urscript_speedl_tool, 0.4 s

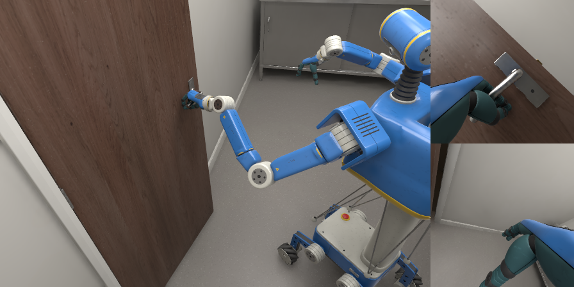R 410 797 1361, 0 100 0, -57 0 82, 96, tips 15 -12 123, 21 106 124, 4 106 125. L -178 777 1140, -53 77 35, 65 63 -42, 0, tips 12 -45 121, 23 -49 125, 3 -51 126. Base. Camera 1760, -5 66 75, 100 7 0

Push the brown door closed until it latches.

speedl(in_tool([0.000, 0.000, 0.000, 0.00, 0.00, 0.00]), a=5) # right
rq_move(0) # right
set_thumb([0.000, 0.000, 0.000]) # right
set_index([0.000, 0.000, 0.000]) # right
set_middle([0.000, 0.000, 0.000]) # right
speedl(in_tool([-0.029, -0.180, 0.151, 0.00, -0.22, -0.27]), a=5) # left
rq_move(255) # left
set_thumb([0.000, 0.003, 0.001]) # left
set_index([0.000, 0.000, 0.000]) # left
set_middle([0.000, 0.000, 0.000]) # left
set_base([0.000, 0.000, 0.000])
